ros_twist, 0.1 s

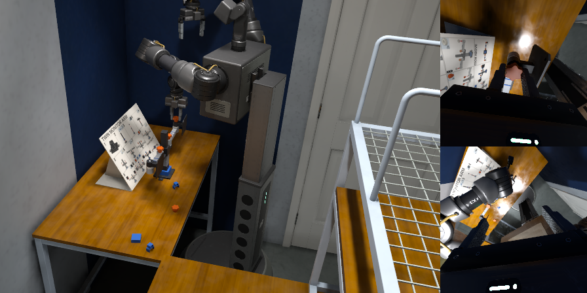R 329 -81 1481, 0 0 -100, -40 -92 0, 110. L 398 -70 1026, 0 0 -100, -96 -27 0, 32. Base. Camera -619 1626 2013, 35 -79 -50, -89 -44 7

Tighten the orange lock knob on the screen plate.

right_twist: {linear: {x: 0.000, y: 0.000, z: 0.000}, angular: {x: 0.00, y: 0.00, z: 0.00}}
right_gripper: {position: 0.110}
left_twist: {linear: {x: 0.005, y: -0.005, z: 0.000}, angular: {x: 0.00, y: 0.00, z: -1.87}}
left_gripper: {position: 0.022}
cmd_vel: {linear: {x: 0.000, y: 0.000}, angular: {z: 0.00}}
